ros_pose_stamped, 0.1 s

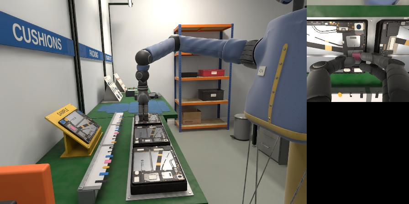R 673 -335 849, 0 0 -100, 6 100 0, 11, tips 0 -18 159, 15 15 160, -15 15 160. Base. Camera 692 768 1163, -7 -98 -18, -100 7 -3
pose: {position: {x: 0.6735, y: -0.3345, z: 0.8490}, orientation: {x: -0.029, y: -1.000, z: -0.002, w: 0.001}}
gripper: {position: 0.0105}
thumb: {thumb_x: 0.0000, thumb_y: -0.0177, thumb_z: 0.1585}
index: {index_x: 0.0152, index_y: 0.0154, index_z: 0.1600}
middle: {middle_x: -0.0152, middle_y: 0.0152, middle_z: 0.1598}
base: {forward: 0.0000, left: 0.0000, turn_left: 0.000}

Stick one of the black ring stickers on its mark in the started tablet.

pose: {position: {x: 0.6834, y: -0.3444, z: 0.8552}, orientation: {x: 0.087, y: -0.996, z: -0.001, w: -0.002}}
gripper: {position: 0.0183}
thumb: {thumb_x: 0.0000, thumb_y: -0.0209, thumb_z: 0.1588}
index: {index_x: 0.0152, index_y: 0.0198, index_z: 0.1604}
middle: {middle_x: -0.0152, middle_y: 0.0198, middle_z: 0.1598}
